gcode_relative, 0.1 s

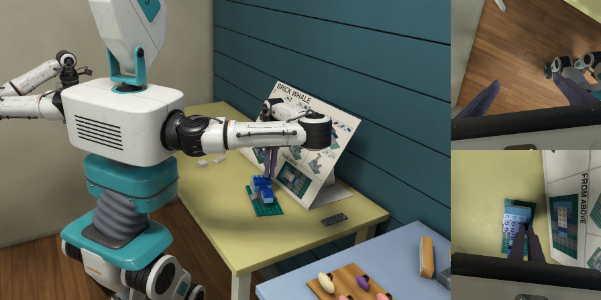R 402 -322 873, 1 0 -100, 62 -79 0, 8. L 219 440 973, 0 0 -100, 0 -100 0, 128. Base. Camera -715 -742 1569, 78 42 -45, 48 -88 1

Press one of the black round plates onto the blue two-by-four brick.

T1 G91 G1 X0.6 Y0.8 Z4.0 A0.0 B0.0 C0.0 S0.3
